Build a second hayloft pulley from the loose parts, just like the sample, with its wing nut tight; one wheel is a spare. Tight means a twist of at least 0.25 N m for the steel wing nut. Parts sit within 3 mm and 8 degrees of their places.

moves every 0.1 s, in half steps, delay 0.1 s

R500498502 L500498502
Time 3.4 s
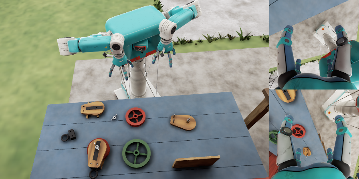C555 R475714437500600499589500546126t500427623i572500623m500572623r428500623e405674449 L539706454499600500412499453126t500573623i573500623m500427623r427500623e581666511

R500492502 L498492502
R498480502e501506486 L498480502e504496496
R498464502e502502478 L498464502e505486492
R498454502e504492480 L498452502e503474494
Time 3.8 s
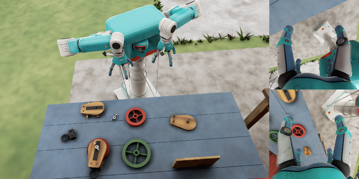C555 R475710437500600500589500547126t500427623i572500623m500572623r428500623e405674446 L539702454499600500412499453126t500573623i573500623m500427623r427500623e582665510

R500444502498500500500e508484481 L498444502e498470496
R498446502e509480485 L498446502e498468496
R498450500e507476487 L500450502e500466498
R500456502e505476490 L500456502e502466498
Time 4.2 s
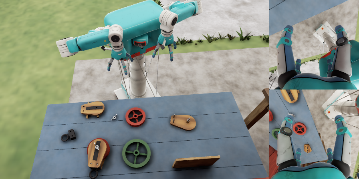C555 R475699437500600499589501546126t500427623i572500623m500572623r428500623e407670443 L539691454499600500412499453126t500573623i573500623m500427623r427500623e581657509

R500458502e505476492 L500458500e500466498
R498456502e505476492 L498456500e500466498
R500456500e507478489 L498456500e500466498
R500460500e509482487 L498460502e502468496
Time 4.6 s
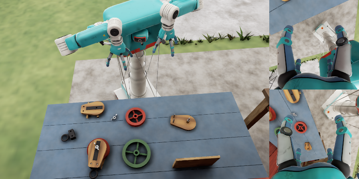C555 R475690437500600499589500546126t500427623i572500623m500572623r428500623e408665441 L539682454499600500412499453126t500573623i573500623m500427623r427500623e581650509

R500470502e507488487 L500468502e506474496
R498484502e507502487 Le506488496
hold
hold
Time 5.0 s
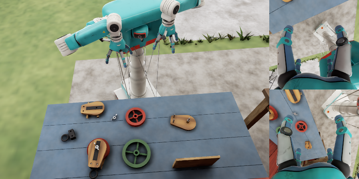C555 R475687437500600499589500546126t500427623i572500623m500572623r428500623e409664439 L539678454499600500412500453126t500573623i573500623m500427623r427500623e582647508

R500496502
hold
hold
B506500496
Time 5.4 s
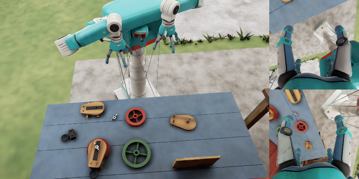C555 R475687437500600499589500546126t500427623i572500623m500572623r428500623e410664439 L539678454499600500412500453126t500573623i573500623m500427623r427500623e582647508

B519500488
B533499476
B544499466
R499500494 L499500494 B553498460
